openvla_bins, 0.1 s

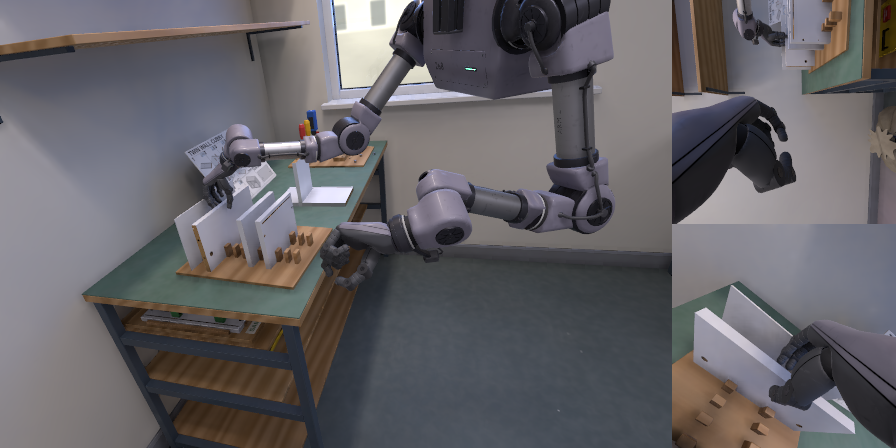R -355 -60 1149, 11 88 47, -96 -2 27, 33, tips 15 23 124, 23 71 125, 5 71 125, -13 71 122, -33 72 109. L -11 99 653, -63 77 -7, 65 48 -59, 6, tips 16 -31 108, 22 -62 110, 5 -43 74, -11 -40 66, -27 -38 59. Base. Camera 1417, -11 -88 -47

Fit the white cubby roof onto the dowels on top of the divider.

129 136 132 128 129 128 88 128 128 128 128 128 128 128 128 128 128 128 128 128 128 128 128 128 128 128 128 128 18 128 128 128 128 128 128 128 128 128 128 128 128 128 128 128 128 128 128
